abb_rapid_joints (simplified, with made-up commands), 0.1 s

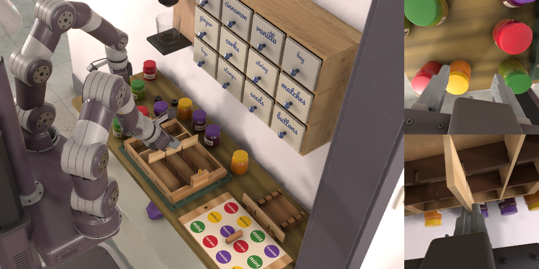R joints -36 -7 46 116 66 -26 145, 413 -38 95, 67 0 -74, 0 100 1, 4. L joints 12 8 20 110 0 41 -32, 387 261 109, 0 0 -100, -35 -94 0, 65. Torso joints 550. Base. Camera -298 -1073 1357, 45 56 -70, 81 -59 4
T_ROB_R: MoveAbsJ [-36.4,-7.1,46.1,116.1,66.1,-25.6,145.2], v10, fine, tool0;
T_ROB_R: g_MoveTo 3.5;
T_ROB_L: MoveAbsJ [12.2,8.2,20.2,110.4,-0.3,40.9,-32.3], v10, fine, tool0;
T_ROB_L: g_MoveTo 65.0;
Set_torso [550.2];
Set_base [0.0,0.0,0.0];

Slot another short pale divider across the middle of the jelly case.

T_ROB_R: MoveAbsJ [-36.3,-7.0,48.3,114.8,64.3,-26.0,147.3], v100, fine, tool0;
T_ROB_R: g_MoveTo 0.0;
Set_base [0.0,-0.1,0.0];
